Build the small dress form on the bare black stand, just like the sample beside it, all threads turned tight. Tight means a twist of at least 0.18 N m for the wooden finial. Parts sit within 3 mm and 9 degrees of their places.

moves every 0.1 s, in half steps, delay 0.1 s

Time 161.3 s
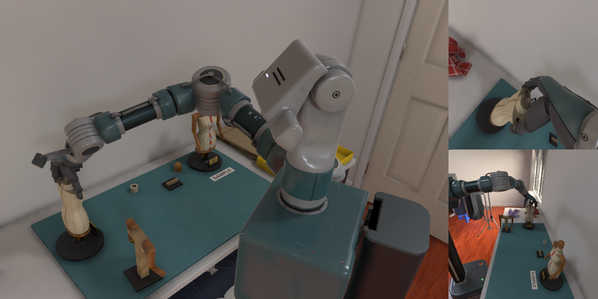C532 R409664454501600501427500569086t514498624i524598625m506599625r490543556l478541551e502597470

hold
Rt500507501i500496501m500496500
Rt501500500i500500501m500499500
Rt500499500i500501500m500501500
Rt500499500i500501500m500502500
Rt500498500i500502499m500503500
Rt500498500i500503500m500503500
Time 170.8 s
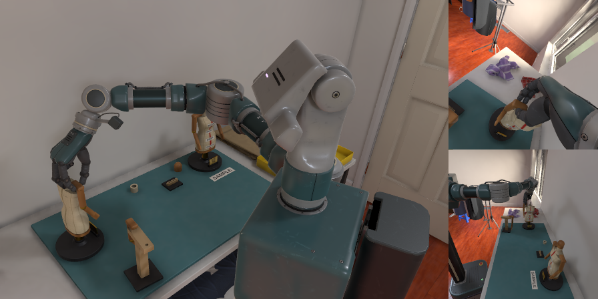C532 R417655447505600494431499427015t515531624i524561625m506561625r490543556l478542551e510607478

R502506496
R502504496
R500504498
R500504498
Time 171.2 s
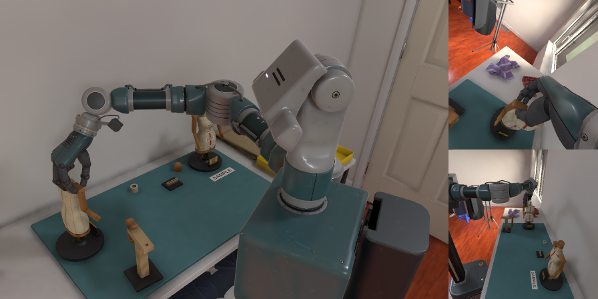C532 R418657447506600494431499428015t515531624i524561625m506561625r490543556l478542551e510608478

R500504496
R502506496
R502508496
R500508498500502500500
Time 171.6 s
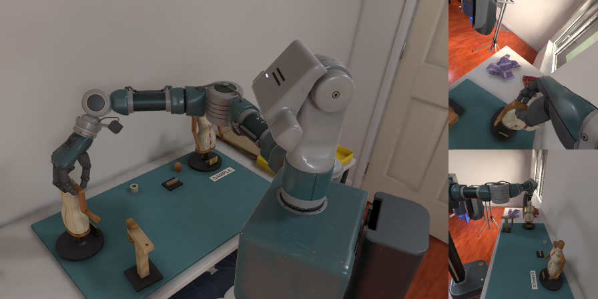C532 R418658447506600494431499428015t515531624i524561625m506561625r490543556l478542551e510609478

R500508496
hold
hold
hold
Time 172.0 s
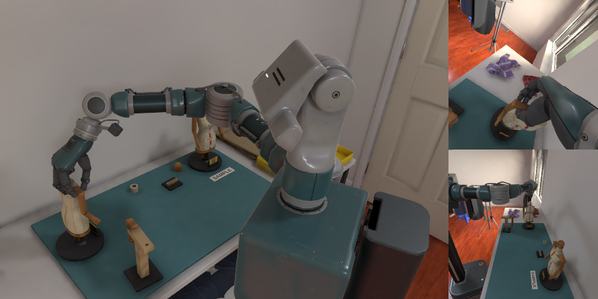C532 R417660447506600494430499428015t515531624i524561625m506561625r490543556l478542551e510610478

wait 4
R502500498
hold
hold
R502500496
hold
Rt501510498i499494498m500496499
Rt500503499i500498499m500498499
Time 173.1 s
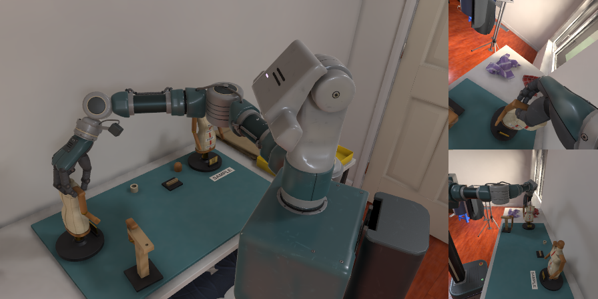C532 R418660447506600494430499428015t515531624i524561625m506561625r490543556l478542551e510610478

Rt500499500i500501500m500501500
Rt500499500i500502500
Rt500499500i500502500m500502500
Rt500498500i500503500m500503500
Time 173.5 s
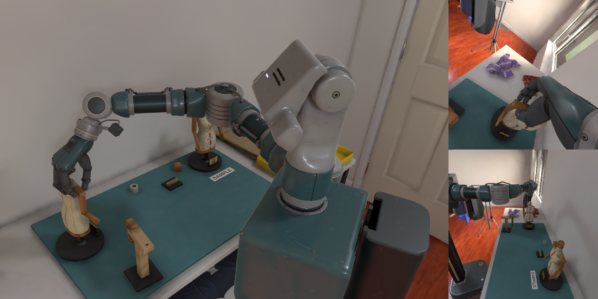C532 R418660447506600494430499428019t515529624i524562625m506562625r490543556l478542551e510610478

Rt500494500i500507500m500507500r500499501l500499501
Rt500494500i500508500m500509501r500499502
Rt500496500r500498506l501498505
Rm500503500r500499504l501499504
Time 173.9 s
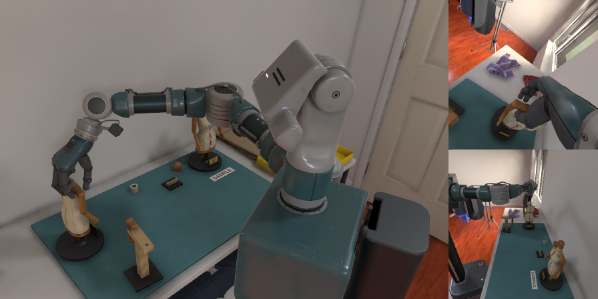C532 R418660447506600494430499428032t515523624i524570625m506570625r490542557l478541552e510610478

R502496496r500498507l501498504
R508484495m500499500r500499505l501498503
R521470487
R550472475502502500500r500500502l500500502
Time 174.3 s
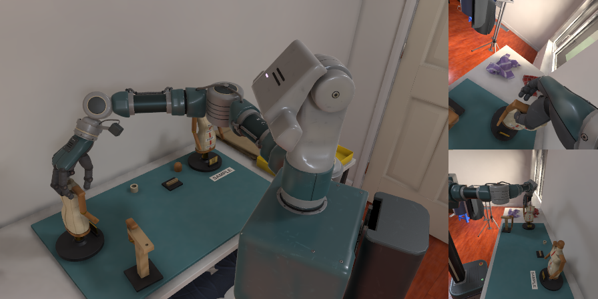C532 R419658446506600493430499428034t515523624i524571625m506571625r490540565l479538557e512608479

R579484461502504502500e564480532
R605498451502504502500e584484537
R618504441502504502500l500501501e588490534
R620508437502506502500e588492528
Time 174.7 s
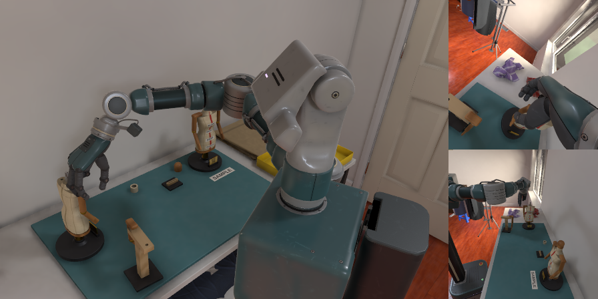C532 R436655438504600495428499430034t515523624i524571625m506571625r490540566l479538559e529605487

R618510435502506500500e583494521
R606508441502504500500e569498514
R589508448500502500500e556502510
R563506462500502500500e540500507
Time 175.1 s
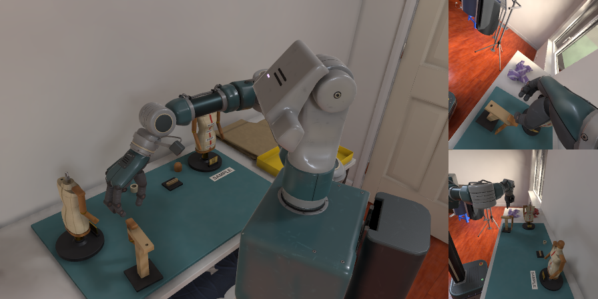C532 R457657427503600496426500433034t515523624i524571625m506571625r490540566l479539559e541604490

R540502474
R519500487
R506500494
hold
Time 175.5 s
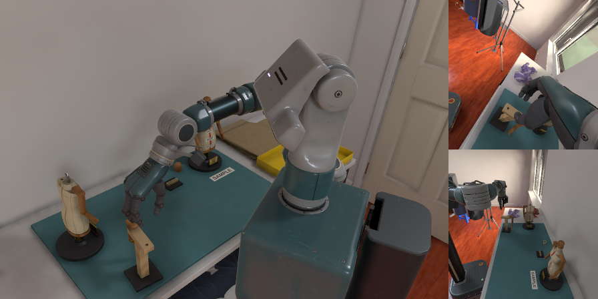C532 R467658422502600496425499434034t515523624i524571625m506571625r490540566l479539559e547603491

hold
B504499500
B513495500
B526490499
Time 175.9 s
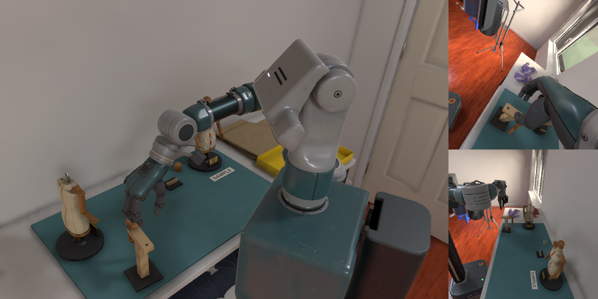C532 R466657423503600496425499433034t515523624i524571625m506571625r490540566l479539559e545603492

B536487499
B540486499
B535487500
B523491500
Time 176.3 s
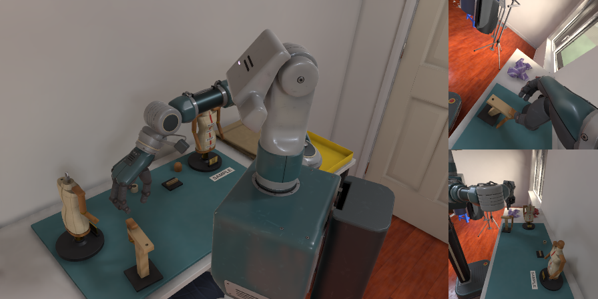C532 R455658435503600496425499434034t515523624i524571625m506571625r490540566l479539559e537604501

B509497500
hold
hold
hold
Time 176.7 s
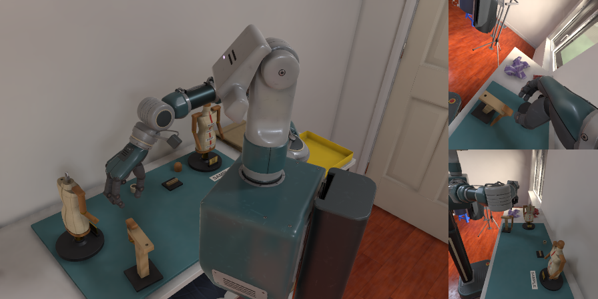C532 R453657437503600496425499434034t515523624i524571625m506571625r490540566l479539559e532603506

hold
hold
hold
hold
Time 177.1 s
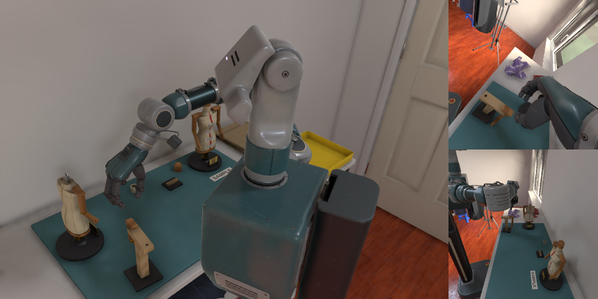C532 R452658437503600496425500434034t515523624i524571625m506571625r490540566l479539559e533604505

hold
hold
R500502498t500499500m500501500
R502512498502506502500t500496500i500504500m500504500
R504524496504510504500
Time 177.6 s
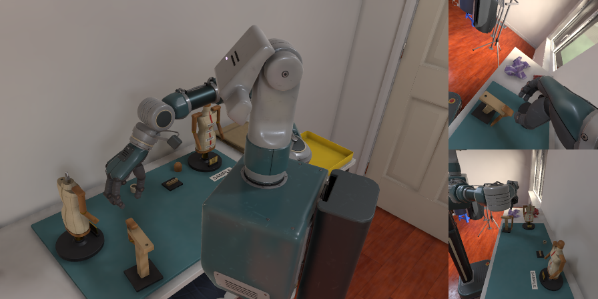C532 R452658437503600496425499434034t515523624i524571625m506571625r490540566l479539559e532604505

R504538496504512504500
R502548496504510504500
R502542496
R502528496
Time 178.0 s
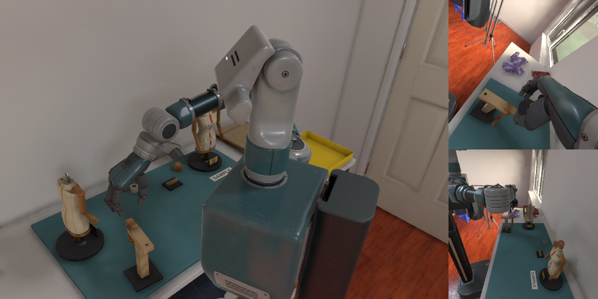C532 R453667437500600499420499440041t515519624i524575625m506575625r490540566l479539559e533607506

R502514496
hold
hold
hold
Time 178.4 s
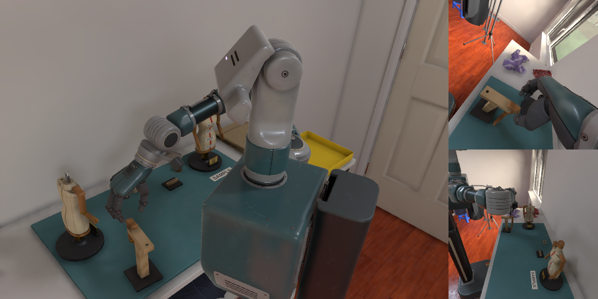C532 R453669437499600499420499440041t515519624i524575625m506575625r490540566l479539559e533608506

hold
R500518496t500505500i500495500m500495500
R500536496502502500500
R502540496t500505500i500495500m500495500
R502528496t500504500i500495500m500495500e498506500
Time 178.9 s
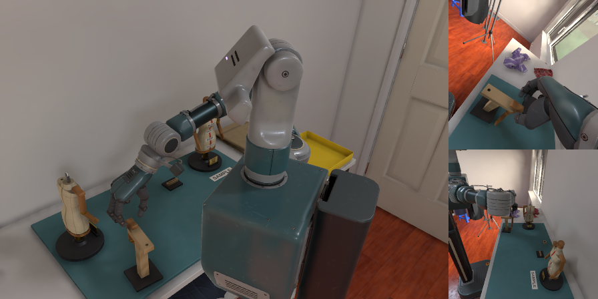C532 R453675437500600499420499440032t515523624i524570625m506570625r490540566l479539559e532610506

R502514496t500503500i500495500m500495500
R500504498500500500500t500503500i500495500m500495500
Rt500504500i500495500m500495500
Rt500504500i500495500m500495500
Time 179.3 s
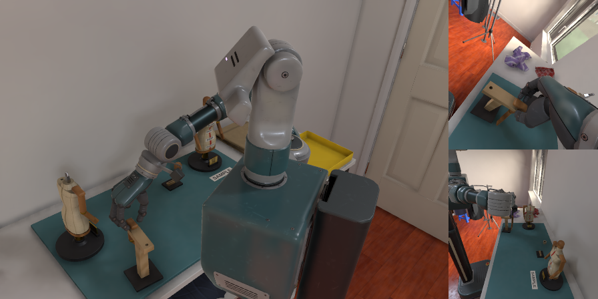C532 R453677437500600499420499440023t515527624i524565626m506564625r490540566l479539559e531610506

Rt500504500i500494500m500495500
Rt500504500i500499500m500500499
Rt500501500i499498499m500499499
Rt501506498i499496498m500496498r500500499l500500499
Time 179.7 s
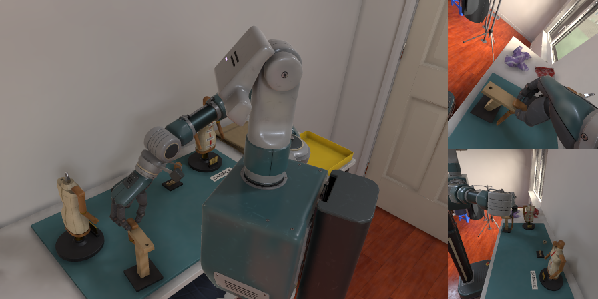C532 R453677437500600499420499440018t515530625i524563626m506562625r490540566l479539559e531610506

Rt501510497i499492498m500493498r500500497l501500497
Rt501514496i499492498m500492498
Rm500494498r500500497
R500498496i498492498m500493498r500500497l501500498
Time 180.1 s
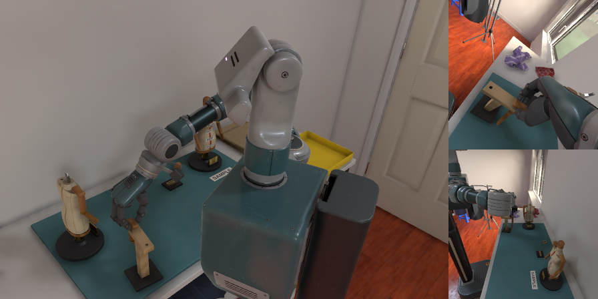C532 R453677437500600499420499440016t515530624i524561625m507561625r490540563l479539557e531610506

R500490496m499493497l500500498
R500484496r500500497l500500498
R502478496r500500497l500500498
R500472498
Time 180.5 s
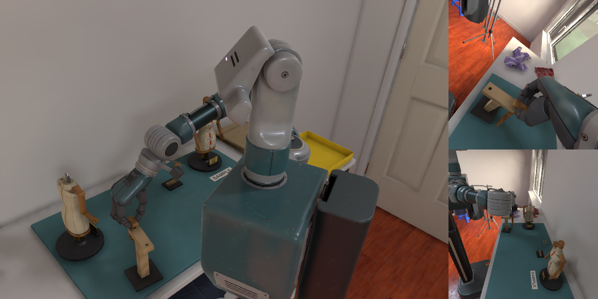C532 R453675437500600499420499440016t515530624i523561626m506560625r491540560l479539554e531610506

R494464506r500501498l500501498
R483456515502498500500
R462444536502496500500
R440436556502496500500m500494498r499501499l500501499
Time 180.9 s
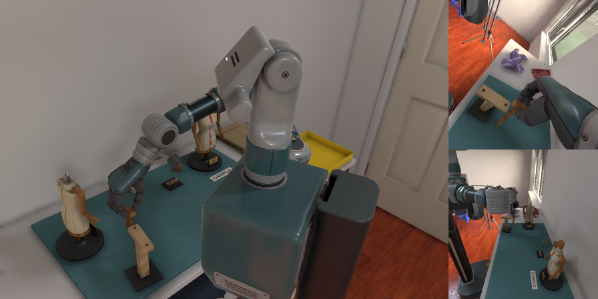C532 R449665441500600500420500439016t515530624i523561626m506560625r491541558l479540552e532606506

R423438569502496502500e476478494
R415446573502494502500
R409456572504492502500m500494497r500501499l500501499
R405464570504492502500
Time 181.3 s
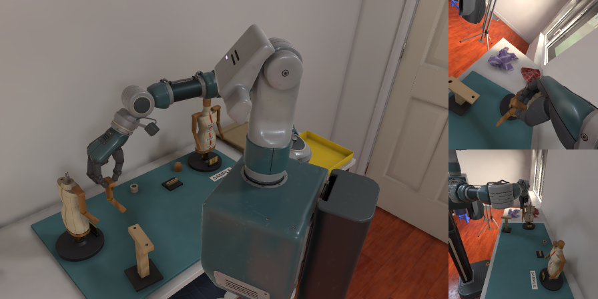C532 R434655455499600501423499437016t515530624i523561626m506560626r490541557l478541551e527603505

R400472568502492502500e423498479
R398478566502492502500
R402482554504490502500
R414488537504490502500
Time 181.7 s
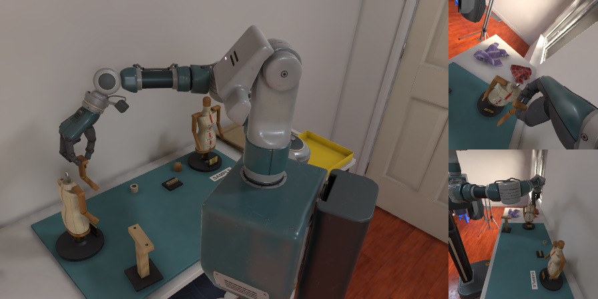C532 R410649471498600502428500431016t515530624i523561626m506560625r490542556l478542551e507603499

R435494508504492504500
R459500479504496504500
R487508453504496504500e481494489
R504518442e496498498
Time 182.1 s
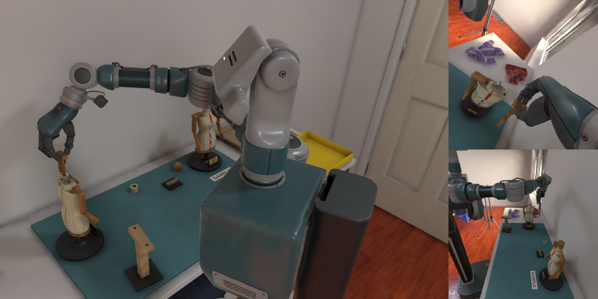C532 R400650469495600504431499428016t515530624i523561626m506560625r490542556l478542551e498604494

R509526454502498502500
R506530474
R501520490
hold
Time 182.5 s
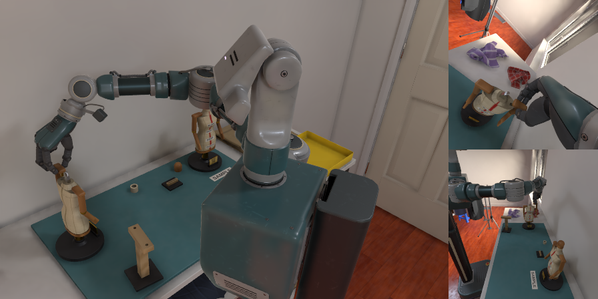C532 R401655463495600504432499427016t515530624i523561626m506560625r490542556l478542551e498605494

hold
R502498496
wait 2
R502500496502498500500
R504500492
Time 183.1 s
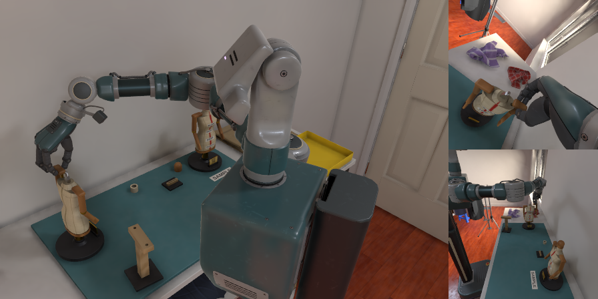C532 R401655463494600504432499427016t515530624i523561626m506560625r490542556l478542551e498605494

R505502488
R502502492
R502504496
R502504498
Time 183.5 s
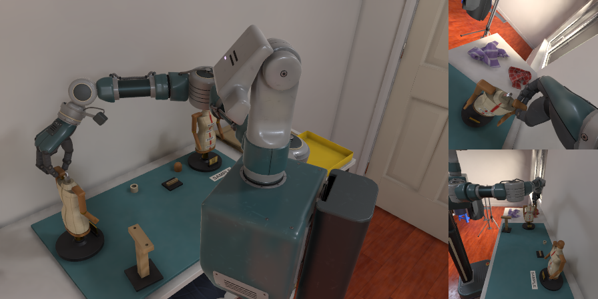C532 R401656461494600505432500426016t515530624i523561626m506560625r490542556l478542551e498605494

R502506498
R500504496
R500506496
R502510496t501514496i500494498r500501499
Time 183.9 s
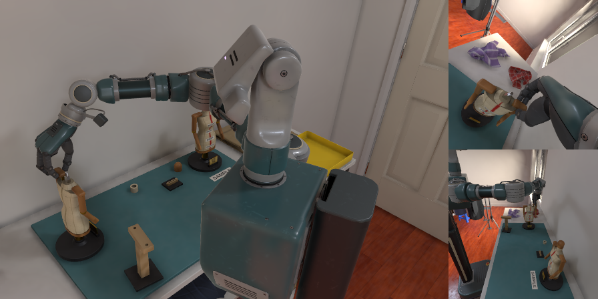C532 R401656461494600505432500427015t514530624i523560626m506560625r490542556l478542551e498606494

R502498496
hold
hold
hold
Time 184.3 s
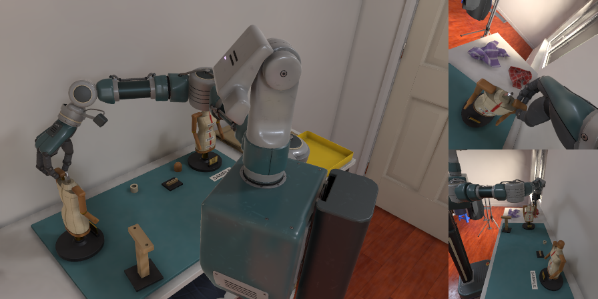C532 R401657461495600505432500426015t514530624i524560626m506561625r490543556l478542551e498606494

hold
hold
R502494498t503514496
R502490498
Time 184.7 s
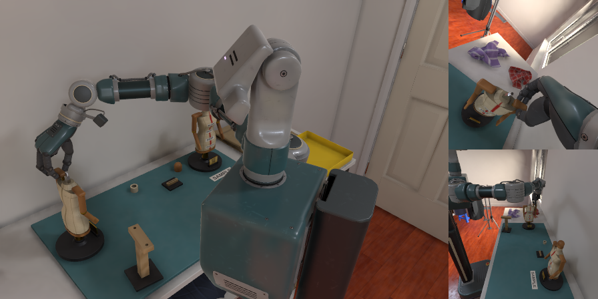C532 R401656461494600505432500426015t514530624i524560626m506561625r490543556l478542551e498606494

R500490498
hold
R500498496
hold
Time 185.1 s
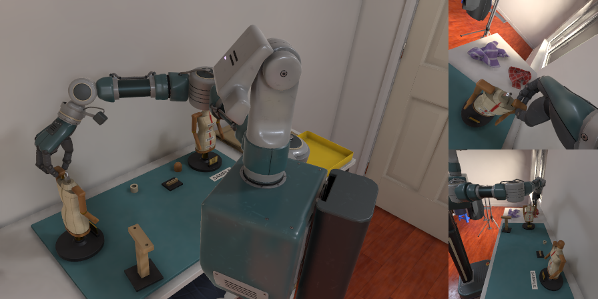C532 R401655462494600505432500426016t515530624i524561626m506561625r490543556l478542551e498606494

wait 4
R500500496500498500500
R498502498504496502500
R498504498504494504500
hold
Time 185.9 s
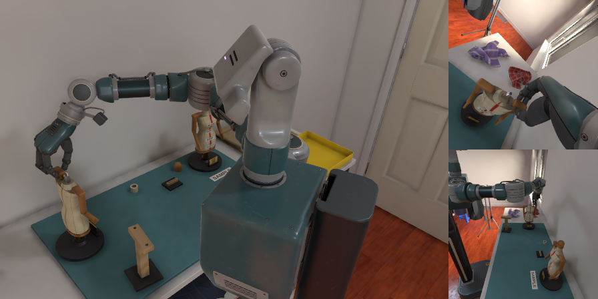C532 R401656462493600506434500425016t515530624i524561626m506561625r490543556l478542551e498606494

R502504498
R500504498
R500506496
R500504496
